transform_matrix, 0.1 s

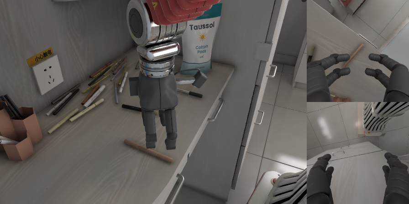R 306 -242 970, 0 0 -100, 0 100 0, 126, tips 18 -74 147, 18 74 147, -18 74 147, -18 -74 147. L 406 511 819, 0 0 -100, -71 71 0, 40, tips 18 31 134, 18 -25 129, -18 -25 129, -18 25 129. Camera 158 830 1178, 52 -64 -57, -79 -62 -2
right matrix: -1.000 0.000 -0.002 0.306 0.000 1.000 0.000 -0.242 0.002 0.000 -1.000 0.970; gripper: 0.126; thumb: 0.018 -0.074 0.147; index: 0.018 0.074 0.147; middle: -0.018 0.074 0.147; ring: -0.018 -0.074 0.147
left matrix: -0.706 -0.708 0.003 0.406 -0.708 0.706 0.001 0.511 -0.002 -0.001 -1.000 0.819; gripper: 0.040; thumb: 0.018 0.031 0.134; index: 0.018 -0.025 0.129; middle: -0.018 -0.025 0.129; ring: -0.018 0.025 0.129

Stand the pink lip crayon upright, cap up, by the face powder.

left matrix: -0.900 -0.437 0.001 0.409 -0.437 0.900 0.000 0.509 -0.001 0.000 -1.000 0.796; gripper: 0.045; thumb: 0.018 0.030 0.131; index: 0.018 -0.030 0.131; middle: -0.018 -0.030 0.131; ring: -0.018 0.030 0.131
